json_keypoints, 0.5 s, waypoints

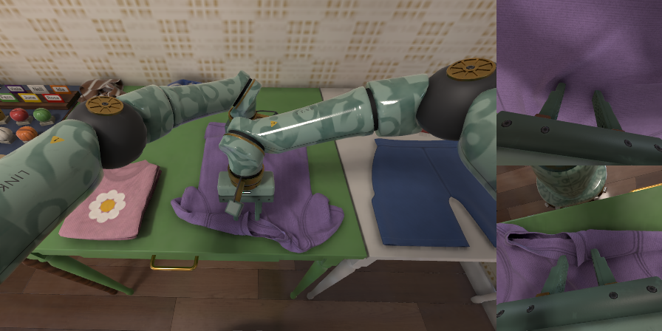R 399 4 828, -16 -1 -99, 0 100 0, 38. L 595 13 814, 0 -1 -100, -96 26 0, 45. Base. Head 0 52. Camera 158 0 1323, 61 0 -79, 0 -100 0
{"right": {"points": [418.6, 4.7, 946.8, 398.9, -25.0, 828.6, 398.7, 33.1, 828.3]}, "left": {"points": [595.5, 13.7, 934.4, 564.0, 21.2, 814.4, 626.8, 4.1, 814.5]}, "base": [0.0, 0.0, 0.000], "head": [0.002, 0.909]}

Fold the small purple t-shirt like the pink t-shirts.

{"right": {"points": [421.5, 5.6, 936.5, 402.3, -22.5, 818.2, 402.1, 32.6, 818.0]}, "left": {"points": [595.7, 13.9, 932.4, 564.3, 21.3, 812.3, 627.1, 4.2, 812.5]}, "head": [0.011, 0.907]}
